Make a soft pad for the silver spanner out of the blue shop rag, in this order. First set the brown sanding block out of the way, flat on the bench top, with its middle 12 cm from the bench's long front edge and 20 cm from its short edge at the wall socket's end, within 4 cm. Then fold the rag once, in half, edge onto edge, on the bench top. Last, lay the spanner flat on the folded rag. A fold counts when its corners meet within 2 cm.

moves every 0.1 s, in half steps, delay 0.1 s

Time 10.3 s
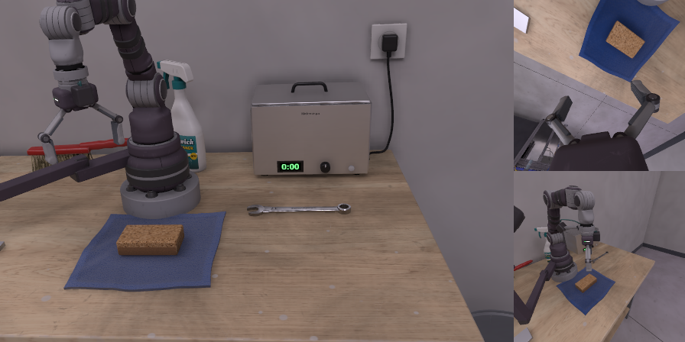C524 R434565420500600500576500566092e440517468

hold
R502504504500498498500
R504512510498492496500
R508524522496482492500
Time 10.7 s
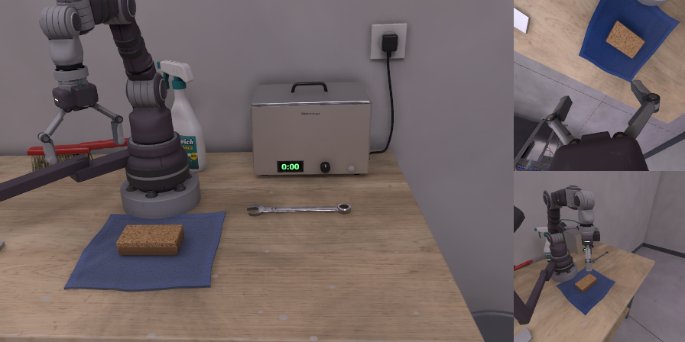C524 R435565420500600500575500566092e440517468

R513540536492472488500
R519554548490464482500
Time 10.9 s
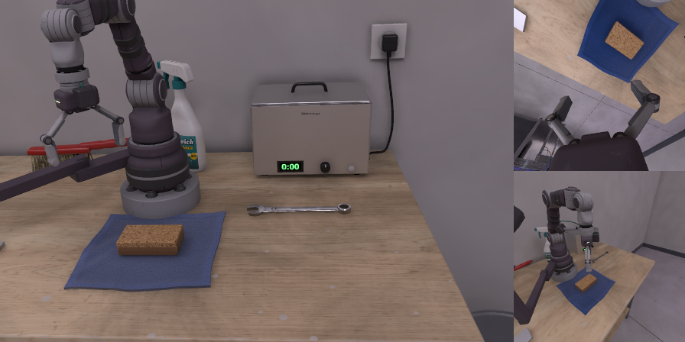C524 R435568423503600499571499571092e440516471

R523564556488458478500
R525570559489454476500
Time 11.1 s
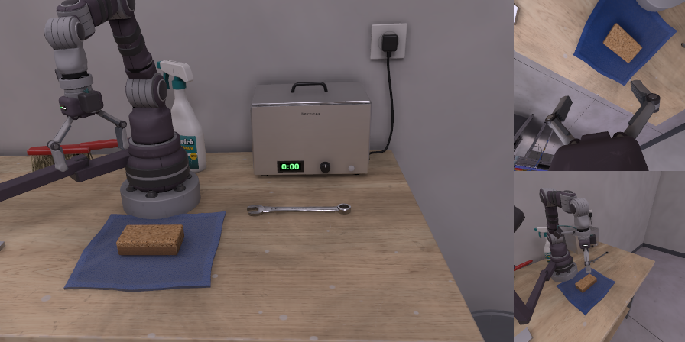C524 R436571426507600497565498576092e439514474

R525572557489452476500
R525576555489452476500
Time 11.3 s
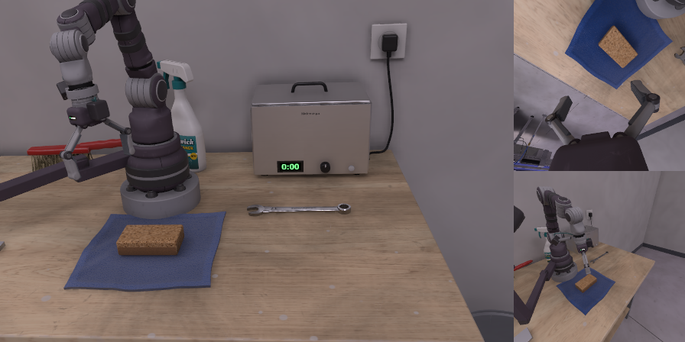C524 R438578431515599495552496585092e439514477

R523580550489454476500e496502494
R519582546489454476500e495508476
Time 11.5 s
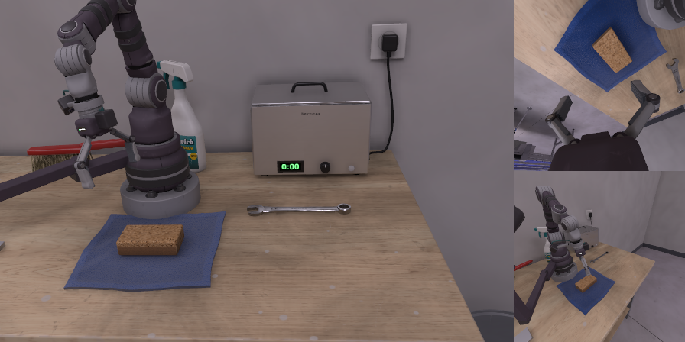C524 R440582434521598495544496590092e438514477

R517584540489454476500
R513588534488454478500
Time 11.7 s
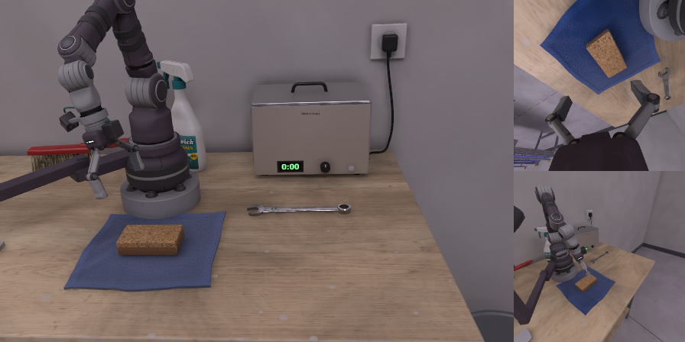C524 R441589438528596495532496595092e438515475

R511590528488458480500
R508582520490466484500
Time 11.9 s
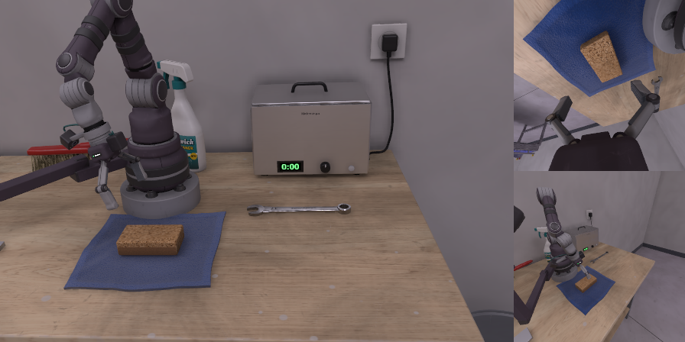C524 R442595440534594496520497598092e436517470

R506570514492476490500e481538442
R502548508496486494500
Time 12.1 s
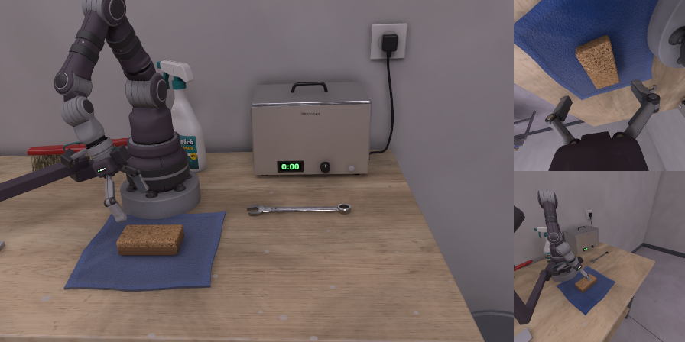C524 R443602442539592497511499599092e434520465

hold
R500512502
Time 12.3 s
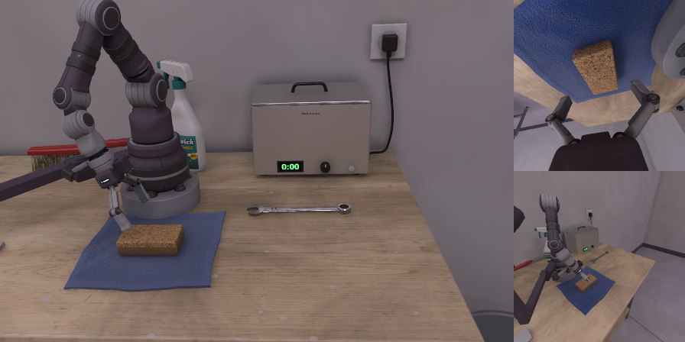C524 R443606442541591497507500600092e434522462

hold
hold
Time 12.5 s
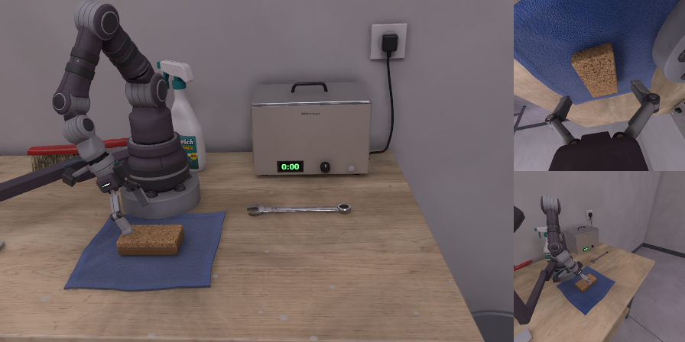C524 R443607442541591497507500600092e433522462

hold
R500510502
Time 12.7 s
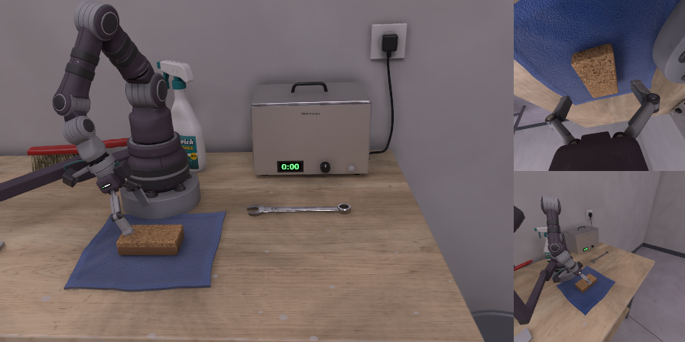C524 R443607442541591497507500600092e433522462

R500520502
R500540502
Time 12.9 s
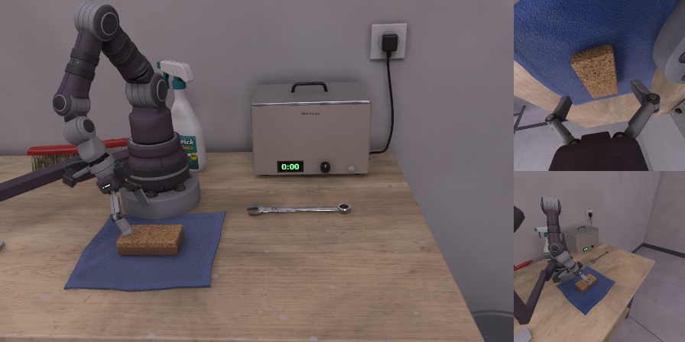C524 R443608443541591497507500600092e433523461

R500552502
R500554502
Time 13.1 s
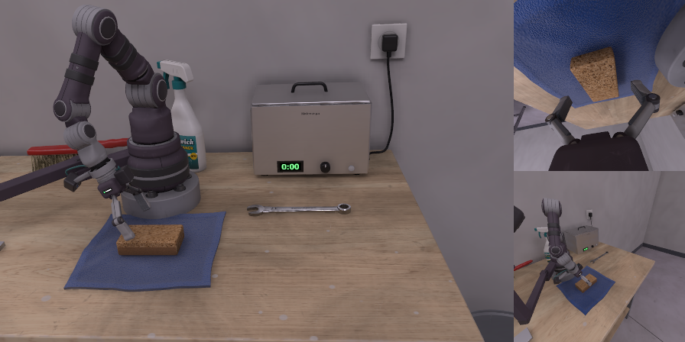C524 R443611443541591497507500600092e432525458

R500546502
hold
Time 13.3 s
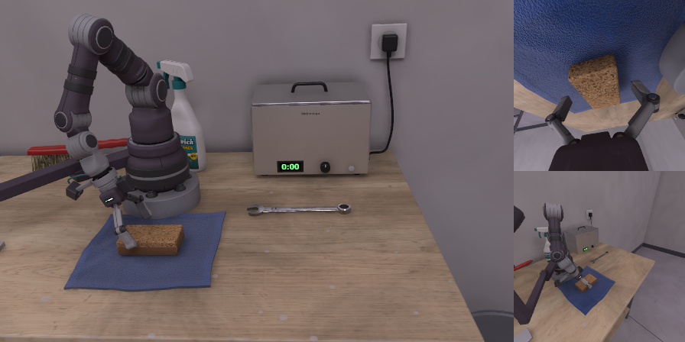C524 R443615443541591497507500600092e431528456

R500516500
R500506500
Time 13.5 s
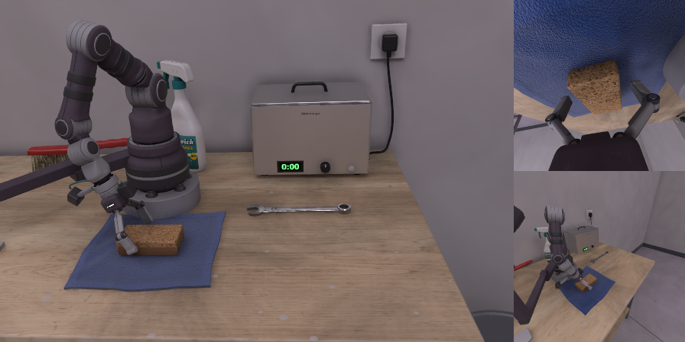C524 R443617443541591497507500600092e431529455

R500502500500502500460
R500500500500502500460
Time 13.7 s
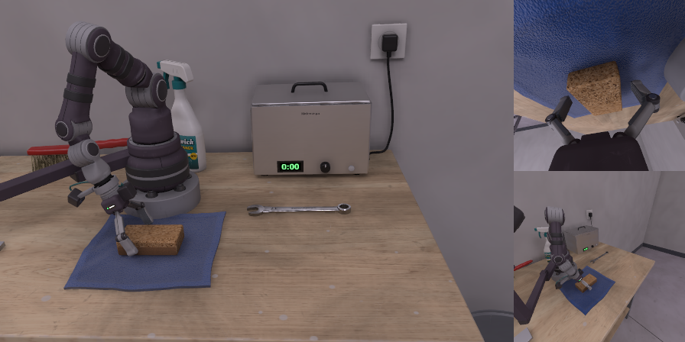C524 R443617443541591497507500600092e431530454

R500500500500500500460
R500500500500500500460
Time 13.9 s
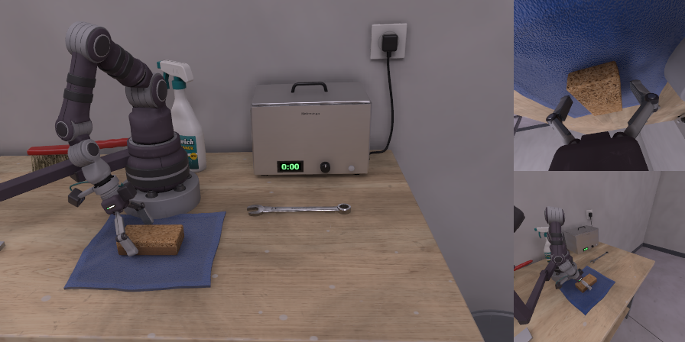C524 R443617443541591497507500600081e431530455

R500500500500500500464
hold
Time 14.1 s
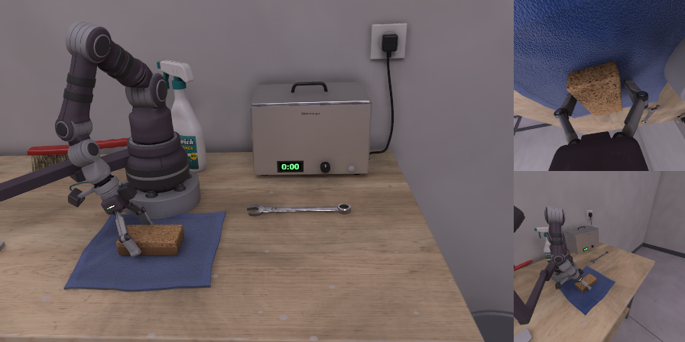C524 R443617443541591497507500600068e431530454

hold
hold
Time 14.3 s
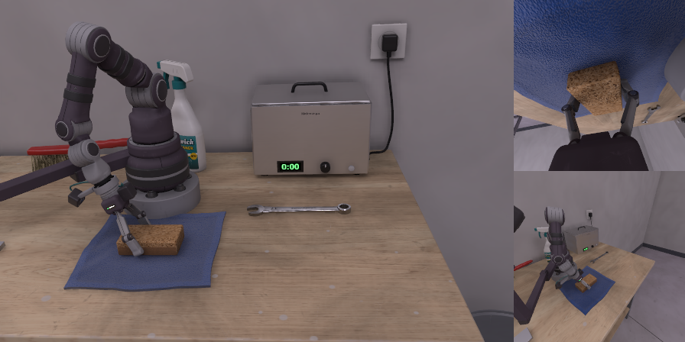C524 R443617443541591497507500600061e431530455

hold
hold
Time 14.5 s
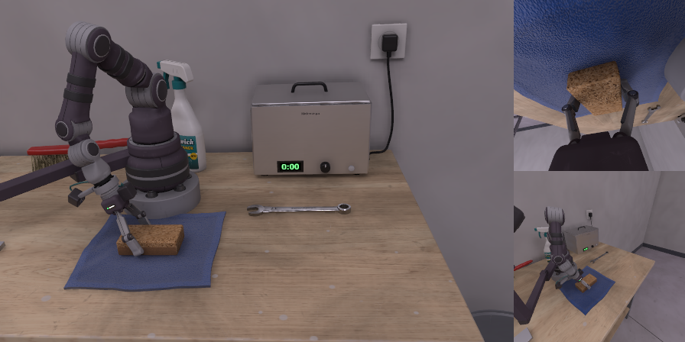C524 R443617443541591497508500600061e431530455

R500498500
R500492500
R500482500
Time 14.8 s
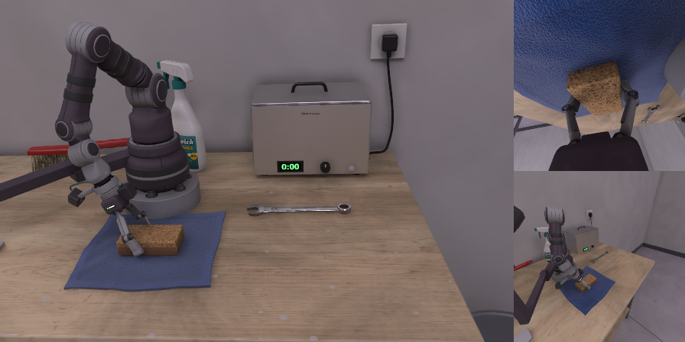C524 R443617443541591497508500600061e431529455

R500468500
R500456500
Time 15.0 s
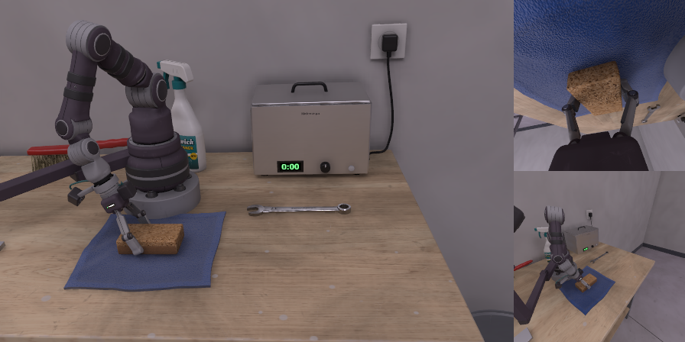C524 R443616443541591497508500600061e431528456

R500456500
R500462500
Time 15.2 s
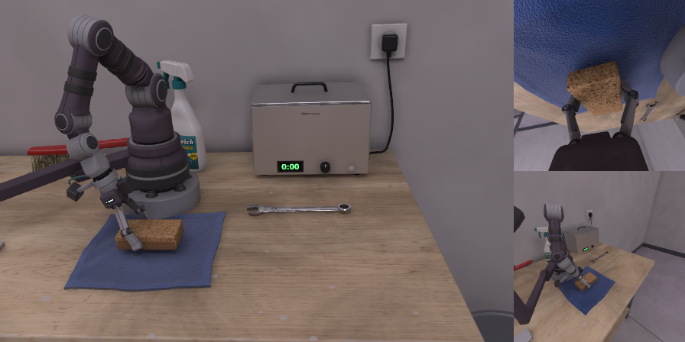C524 R443612443541591497508500600061e432525458

R500476500
hold
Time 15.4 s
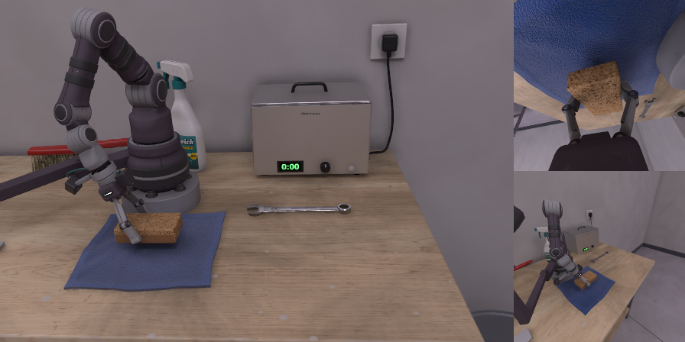C524 R443610443541591497508500600061e433523460

R500494500
hold
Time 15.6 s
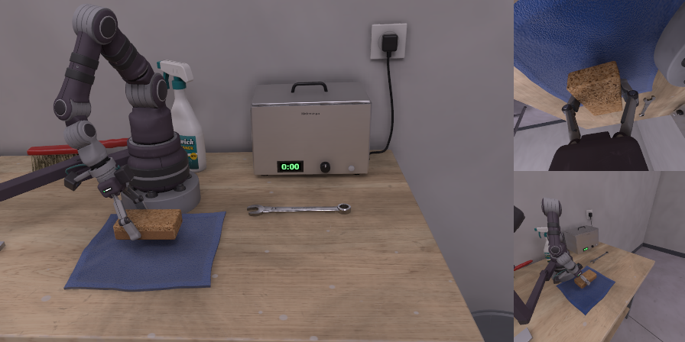C524 R443609443541591497508500600061e433523460

hold
hold
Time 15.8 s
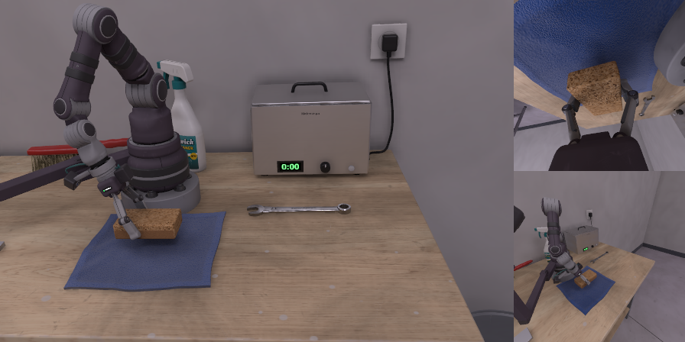C524 R443608443541591497508500600061e433523461

R514498494500504500500
R532498487500510500500
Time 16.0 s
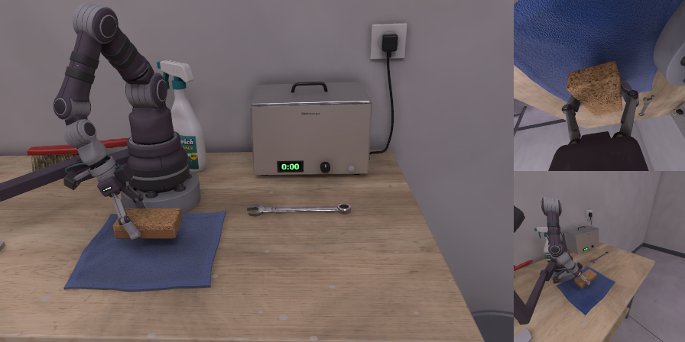C524 R443608443541591497508500600061e433523461

R565494473500522500500
R595492462500532500500
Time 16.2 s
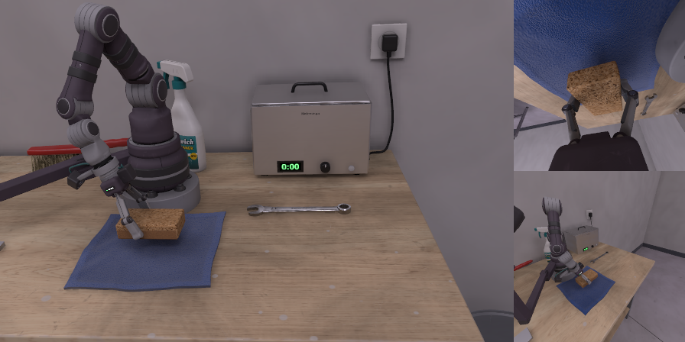C524 R447608441540591496512500599061e435522461

R619492453500540500500
R633492447498546500500
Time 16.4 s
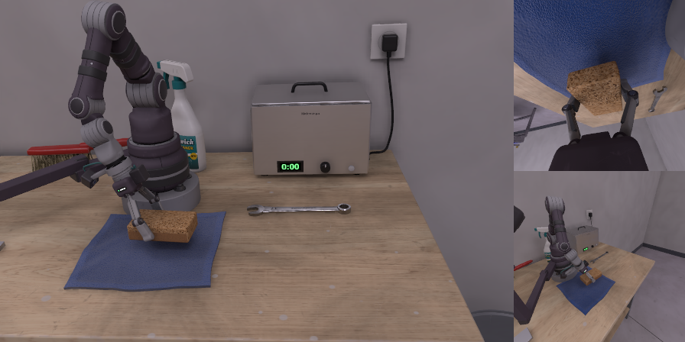C524 R455608438539592492521499598061e439522461

R641492445498548498500
R645492443498550498500
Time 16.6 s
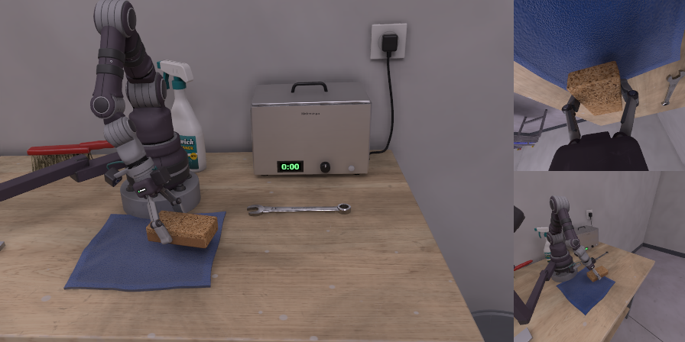C524 R465607434537592487533500594061e444522461

R647494443498550498500
R649496443498550498500
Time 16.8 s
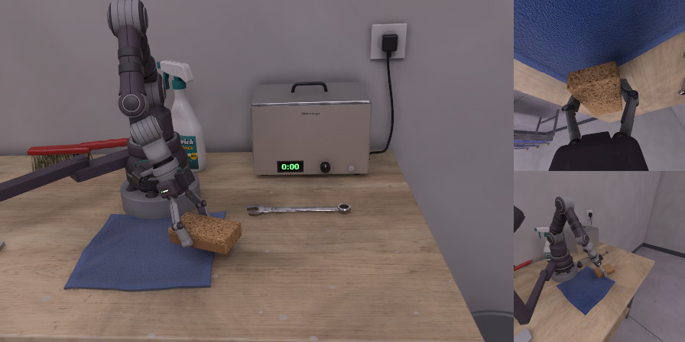C524 R476607430535592482545500589061e450522460

R649500443498550496500
R649502445498550496500
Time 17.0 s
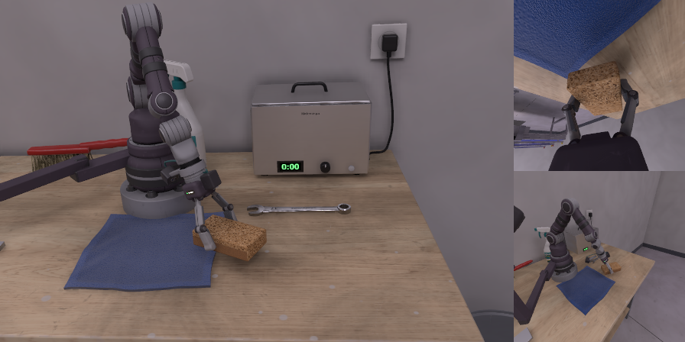C524 R487607426533592478556500583061e456525459

R647508443498548498500
R645514445498546498500
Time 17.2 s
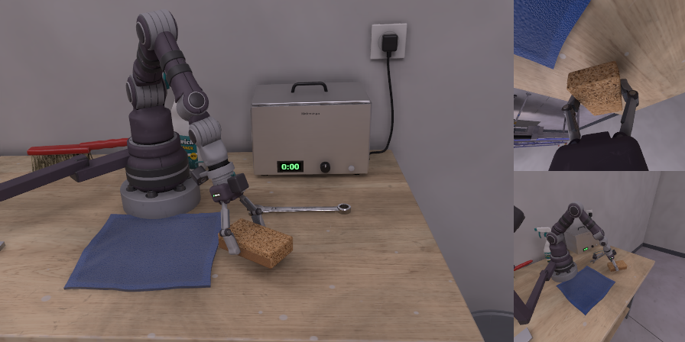C524 R498607422530592474566500576061e462529458

R633524449498538498500
R621534455500530498500
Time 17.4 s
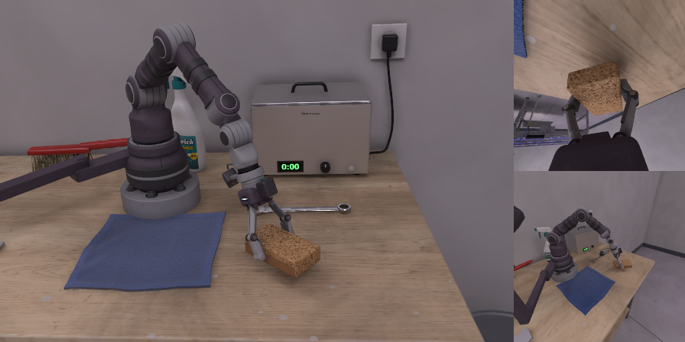C524 R509609418527592470574500568061e469535457

R599542464
R577550472500510498500
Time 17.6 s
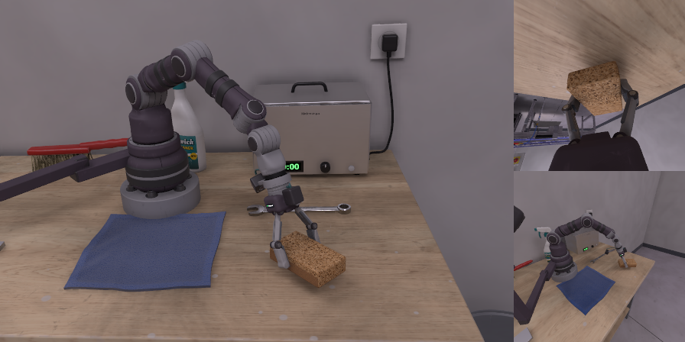C524 R517612415525592469578500563061e475544457

R550548481
R528538491498502500524
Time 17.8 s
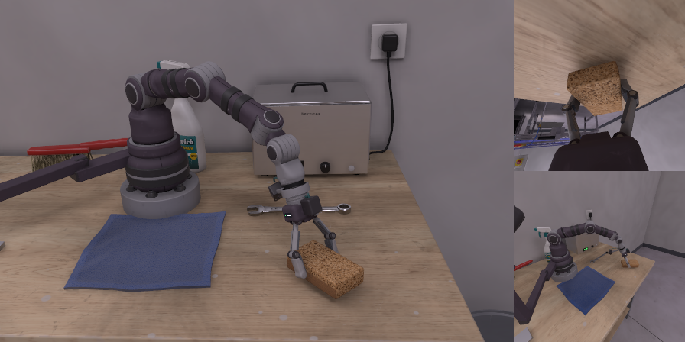C524 R522615413525591468579500562061e478553457

R512524496
R504512498
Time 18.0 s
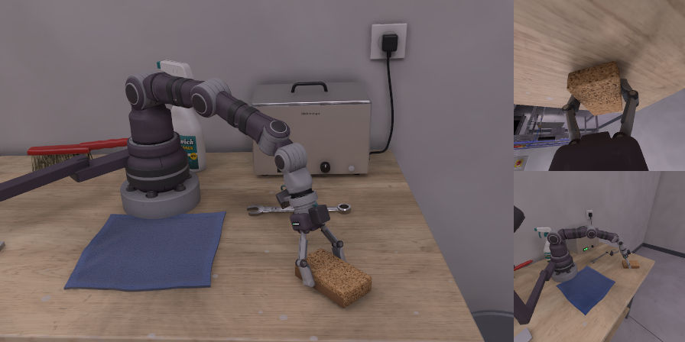C524 R523618413525591468579500561062e479558458

hold
hold
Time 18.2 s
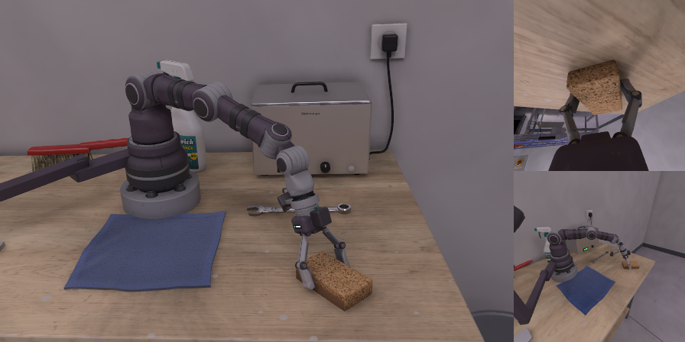C524 R524618413525591467579500561074e479558458

hold
hold
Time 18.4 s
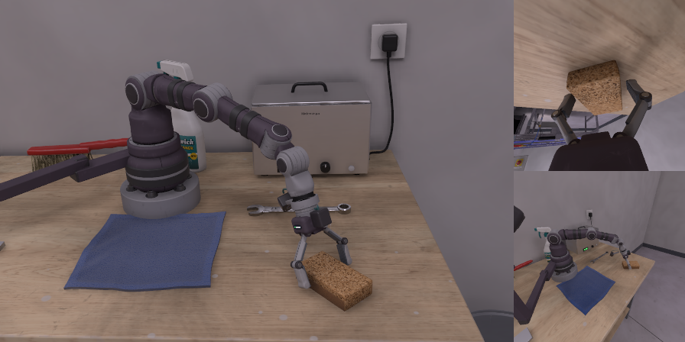C524 R524618413525591467579500561085e479559458

hold
R496488504
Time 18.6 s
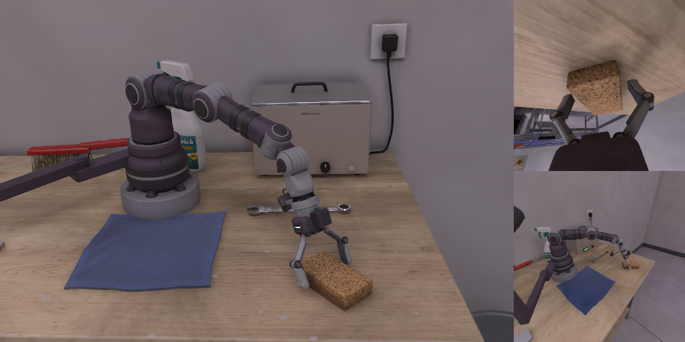C524 R524618412525591467579500561085e479559458

R490474510
R474454515504506500500
